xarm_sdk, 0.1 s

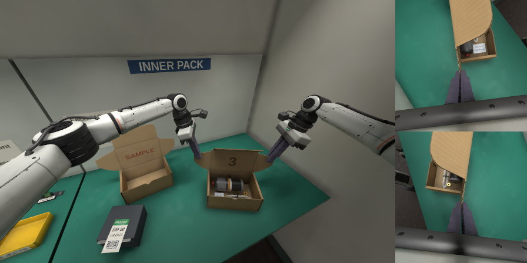R 618 -243 183, -2 31 -95, 100 6 0, 4. L 600 67 181, 2 -31 -95, -100 -6 0, 2. Base. Camera 159 12 589, 84 11 -53, 13 -99 0
right.set_servo_cartesian([618.5, -242.9, 182.5, -180.0, -18.2, 93.7])
right.set_gripper_position(28)
left.set_servo_cartesian([600.0, 66.7, 181.5, -179.9, -17.8, -86.7])
left.set_gripper_position(13)
base.move(0.0, 0.0, 0.0)

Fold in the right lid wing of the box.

right.set_servo_cartesian([618.5, -243.5, 183.9, -179.9, -18.1, 93.6])
right.set_gripper_position(3)
left.set_servo_cartesian([599.8, 66.6, 181.4, -180.0, -17.9, -86.7])
left.set_gripper_position(0)
base.move(0.0, 0.1, 0.0)
